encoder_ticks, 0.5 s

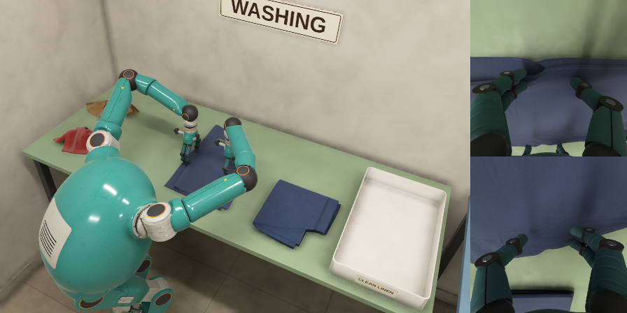R joints 128 40 -79 79 100 -91 40, 559 -5 49, 0 0 -100, 89 46 0, 65, tips 0 -42 146, 12 40 146, -12 40 146. L joints 145 74 -109 117 -71 72 92, 467 178 38, 0 -1 -100, 89 45 0, 69, tips 0 44 146, 12 -43 147, -12 -43 146. Torso joints 316. Base. Camera -259 -1078 1297, 46 59 -66, 81 -59 3
3501,2500,1147,2949,3182,1015,2507,65,0,-42,146,12,40,146,-12,40,146,3703,2889,805,3379,1240,2865,3097,69,0,44,146,12,-43,147,-12,-43,146,316,0,0,2048

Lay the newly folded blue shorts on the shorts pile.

3477,2496,1141,2957,3163,1035,2510,70,0,-44,145,12,43,146,-12,43,146,3684,2884,800,3383,1220,2847,3104,69,0,44,146,12,-43,147,-12,-42,146,316,0,0,2048
